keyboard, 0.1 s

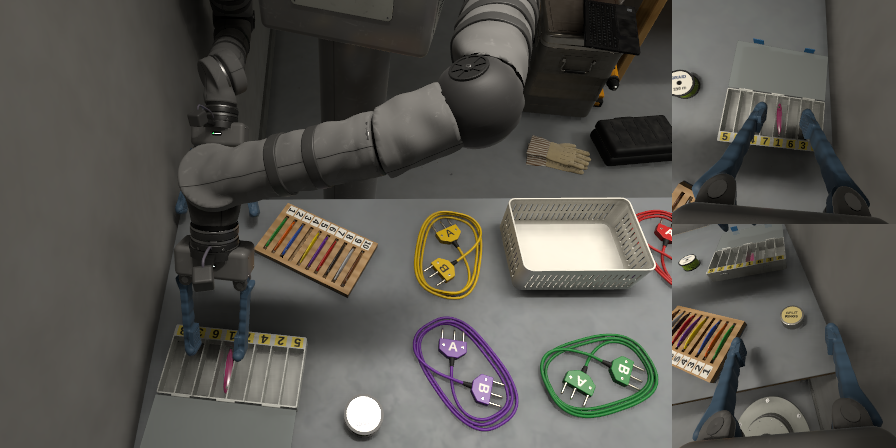R -223 783 563, -4 59 -80, -100 1 6, 124. L -174 716 272, -7 82 -57, -99 0 12, 53. Camera 818, 0 83 56, 100 0 0

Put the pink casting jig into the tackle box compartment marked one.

L> r6 w5 i2 z40
